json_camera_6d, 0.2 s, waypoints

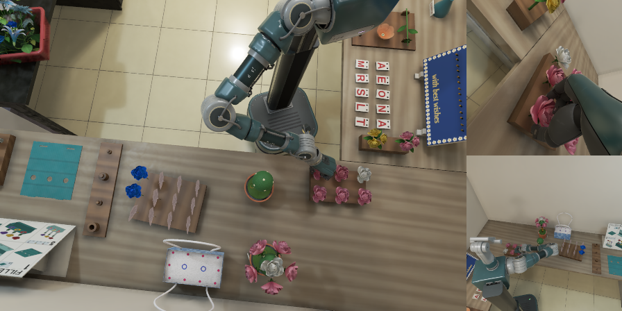R 338 65 1192, -2 51 86, 100 7 -1, 19, tips 16 22 124, 15 69 125, 6 44 71, -10 40 63, -21 39 57. Base. Camera 1238, 0 -22 -97
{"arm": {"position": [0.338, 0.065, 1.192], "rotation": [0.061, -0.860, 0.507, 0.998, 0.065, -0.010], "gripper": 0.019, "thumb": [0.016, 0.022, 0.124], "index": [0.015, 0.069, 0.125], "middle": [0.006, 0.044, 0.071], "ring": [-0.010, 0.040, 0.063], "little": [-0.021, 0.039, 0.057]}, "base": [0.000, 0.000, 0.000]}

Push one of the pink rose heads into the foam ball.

{"arm": {"position": [0.338, 0.059, 1.164], "rotation": [0.062, -0.860, 0.507, 0.998, 0.066, -0.009], "gripper": 0.004, "thumb": [0.015, 0.024, 0.124], "index": [0.015, 0.065, 0.125], "middle": [0.007, 0.044, 0.068], "ring": [-0.010, 0.040, 0.061], "little": [-0.020, 0.040, 0.055]}, "base": [0.000, 0.000, 0.000]}
